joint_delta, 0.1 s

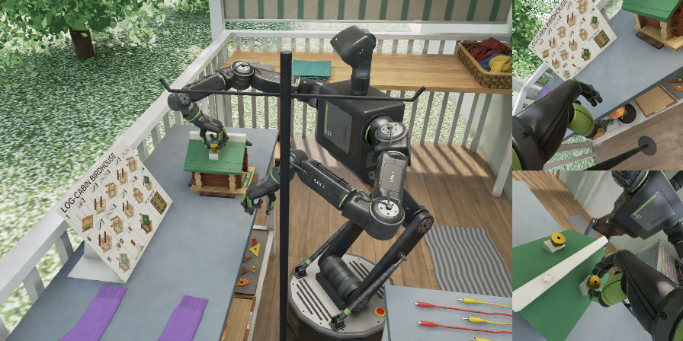R joints 108 27 -114 57 137 -115 -136, 487 -227 201, -1 0 -100, -97 23 1, 31, tips 15 24 124, 23 70 125, 6 70 126, -10 40 66, -21 39 59. L joints 69 50 -64 121 61 -75 33, 462 133 132, 3 3 -100, -84 54 -1, 37, tips 15 -21 124, 24 -73 125, 7 -73 125, -10 -40 66, -21 -39 60. Torso joints 386. Base. Camera 881 1113 942, -33 -78 -53, -92 40 -3

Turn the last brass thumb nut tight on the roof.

R508494477497511504490501t500500500i500501500m500500500r500500500l501500500 L500500500499501500499499t500500500i500500500r500500499l500500500 B500500500
